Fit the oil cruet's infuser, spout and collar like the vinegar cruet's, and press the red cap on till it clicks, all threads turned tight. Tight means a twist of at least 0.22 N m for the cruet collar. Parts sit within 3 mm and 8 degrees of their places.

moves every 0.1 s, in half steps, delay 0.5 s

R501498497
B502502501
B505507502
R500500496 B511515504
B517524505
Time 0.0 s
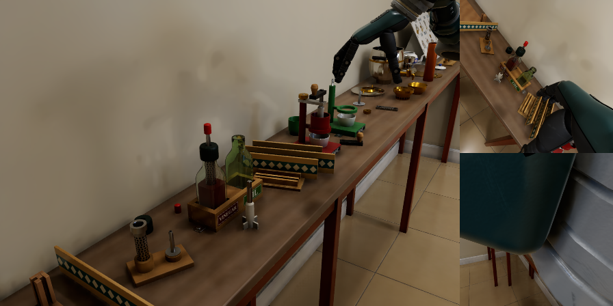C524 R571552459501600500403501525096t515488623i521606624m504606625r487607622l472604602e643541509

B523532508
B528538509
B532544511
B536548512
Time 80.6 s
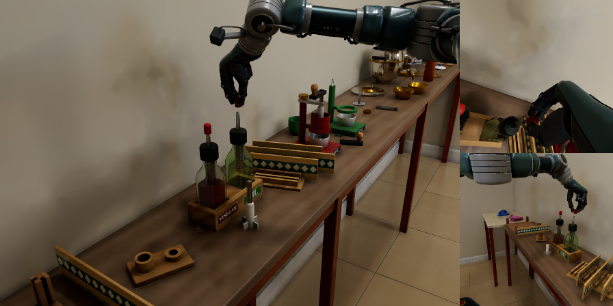C524 R502567475507600505442500582008t515533624i523556625m506557625r490543556l478542551e595527437

R501510497
R501514497
R501516497
R503516497
R503514497
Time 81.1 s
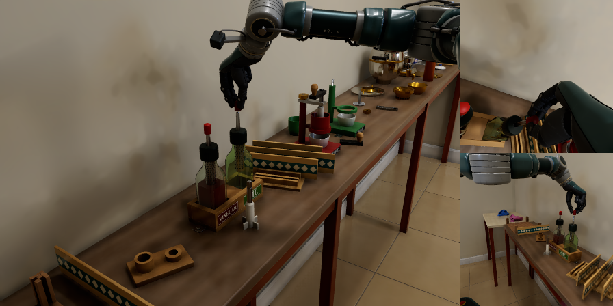C524 R502568474507600505442500582008t515533624i523556625m506557625r490543556l478542551e595527437

hold
hold
hold
Rt499503500i500499500m500497499
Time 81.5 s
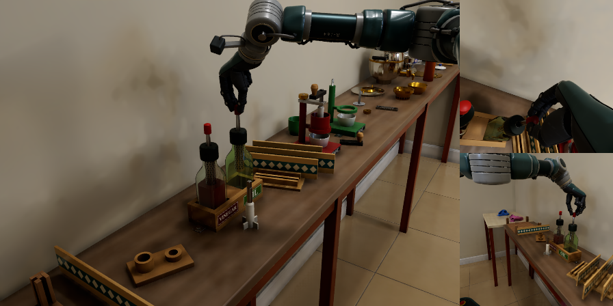C524 R502571474507600505442500582008t515533624i523556625m506557625r490543556l478542551e595527437

Rt499500500i500499500m500499500
Rt500499500i500501500m500501500
Rt500499500i500502500m500502500
Rt500498500i500503500m500503500
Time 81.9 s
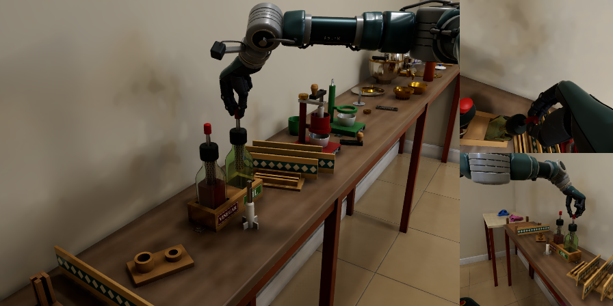C524 R502573474507600505442500582008t515533624i523556625m506557625r490543556l478542551e596527437

Rt500497500i500503500m500503500
Rt500496500i500507500m500506500r500499502l501498502
Rt500498500r500498506l500499503
Rr500499505l501498505
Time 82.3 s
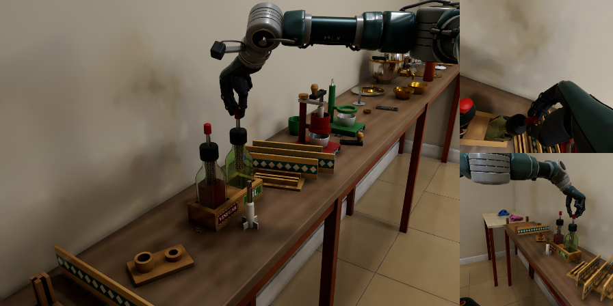C524 R502573474507600505442500582010t515532624i523556625m506558626r490543556l478542551e596527437

Ri500502500l500500504
R501492497499500503500r500500502l500500502
R504482499496500506500r500500502l500500502
R506472498495500508500r500500502
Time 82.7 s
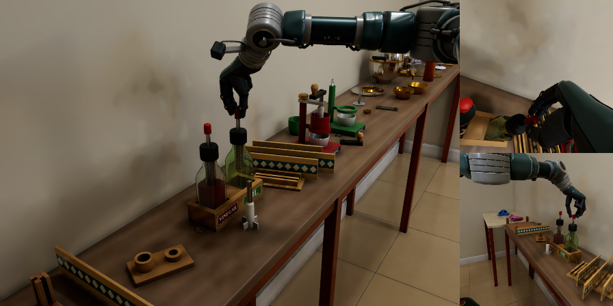C524 R502573474507600505442500582017t515529624i523560625m506562625r490542557l478541552e596527437

R508470499494500511500r500500502
R506476498495498508500l501500501
R504486499
Rr500499501
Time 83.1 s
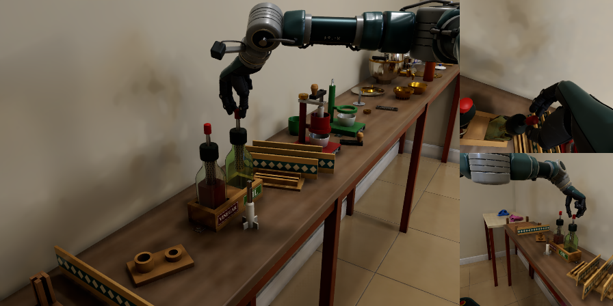C524 R502573474506600505442500582022t515528624i523565625m506565625r490541562l478540557e596527437

Rl500499501
Rr500499501
hold
Rt500503500i500498500m500497500
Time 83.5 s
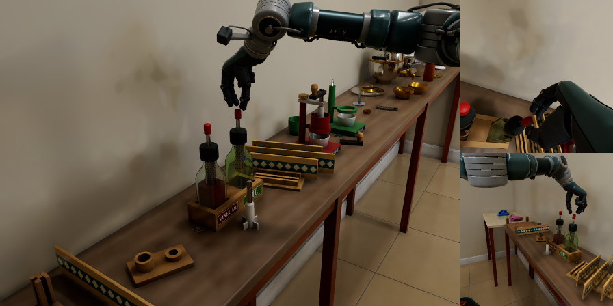C524 R503568474500600500442500581022t515528624i523565625m506565625r490541565l478540558e598529436

Rt500505500i500496500m500495500
Rt500505500m500495500
Rt500505500i500496500m500494500
Rt500504500i500496500m500495500
Rt500504500i500496500m500494500
Rt500504500i500496500m500494500
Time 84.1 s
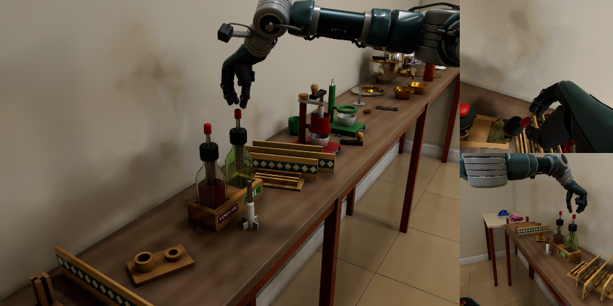C524 R503567474500600500442500581021t515529624i523565625m506565625r490540566l478539559e598529436

Rt500505500i500496500m500495500
Rt500505500i500495500
Rt500505500i500495500
Rt500502499i500499500m500498499
